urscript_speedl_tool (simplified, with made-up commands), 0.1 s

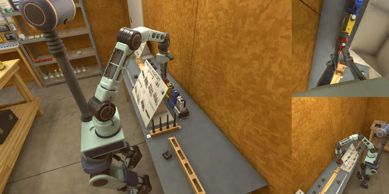R 87 591 1021, 1 100 0, -64 1 -77, 18. Base. Camera 1590, -5 61 79, 100 9 0

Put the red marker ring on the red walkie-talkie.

speedl(in_tool([0.001, -0.003, 0.013, 0.00, 0.00, 0.00]), a=5)
rq_move(255)
set_base([0.000, 0.000, 0.00])
